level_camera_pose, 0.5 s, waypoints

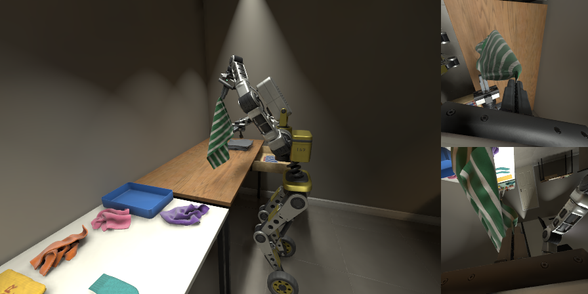R 83 266 1238, -34 6 -94, 94 0 -34, 2. L 13 36 1160, -37 88 31, -70 -48 53, 3. Base. Camera 1430, -1 29 96, 100 3 0
R521567560466506406594500466002 L503509540463588531430452553003 B500500500

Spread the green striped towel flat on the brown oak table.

R521566561466509406594500466005 L503509540463588531430452553000
